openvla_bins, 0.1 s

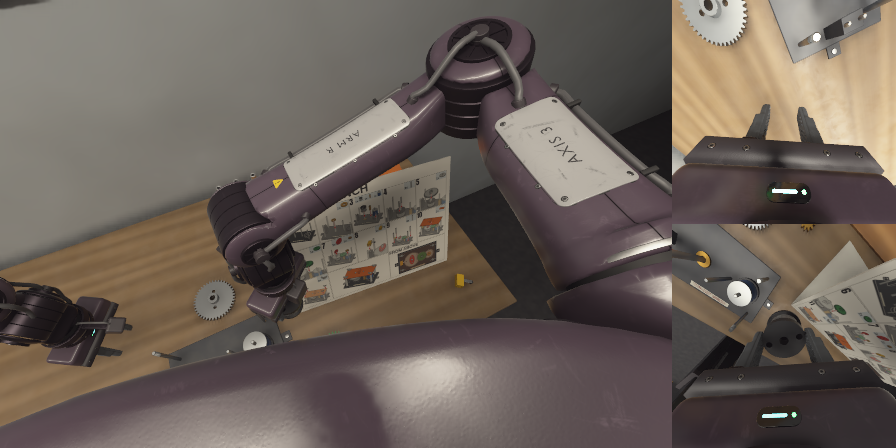R -95 145 572, 0 50 87, 39 -80 46, 58. L -449 239 614, 0 50 87, -9 86 -49, 39. Base. Head -10 60. Camera 1615, 0 -50 -87

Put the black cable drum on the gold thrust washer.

128 128 128 128 128 128 111 128 128 128 128 128 128 90 128 128 129 128 128
